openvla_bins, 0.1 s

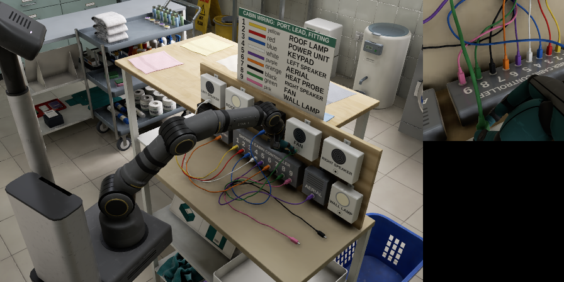R 277 36 1450, 82 45 35, -48 22 85, 2, tips 14 29 104, 13 48 106, 6 37 54. Base. Camera 1054, -1 -83 -56

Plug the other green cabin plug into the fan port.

128 128 128 128 128 128 1 128 129 128 128 127 128 128 128 128 128 128 128
